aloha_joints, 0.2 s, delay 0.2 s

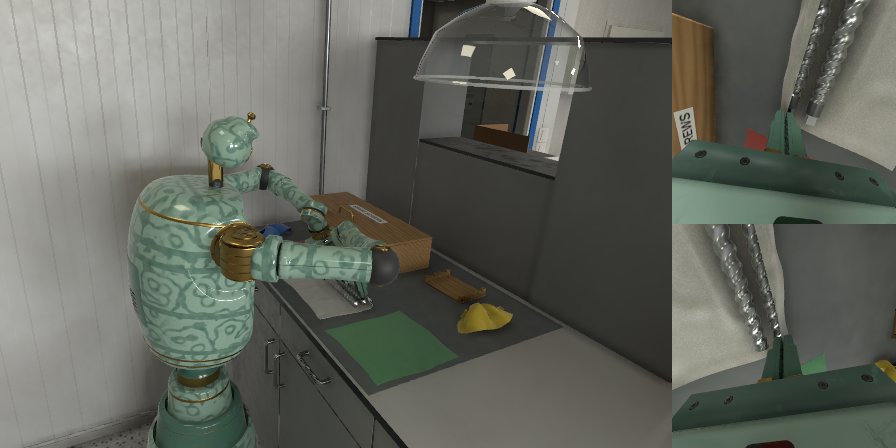R joints 96 33 -98 114 -144 96 -35, 488 -110 948, 34 0 -94, 94 1 34, 2. L joints 101 32 -103 114 -140 91 -30, 490 110 949, 35 0 -94, -94 -2 -35, 2. Torso joints 317. Base. Camera -233 -1199 1644, 46 82 -34, 88 -47 5
[1.755, 0.563, -1.798, 1.987, -2.449, 1.595, -0.524, 0.02, 1.681, 0.576, -1.713, 1.993, -2.512, 1.676, -0.608, 0.02, 0.317, 0.000, 0.000, 0.000]

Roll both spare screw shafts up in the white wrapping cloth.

[1.752, 0.574, -1.807, 2.038, -2.495, 1.598, -0.478, 0.00, 1.677, 0.587, -1.720, 2.037, -2.546, 1.680, -0.570, 0.00, 0.317, 0.000, 0.000, 0.000]
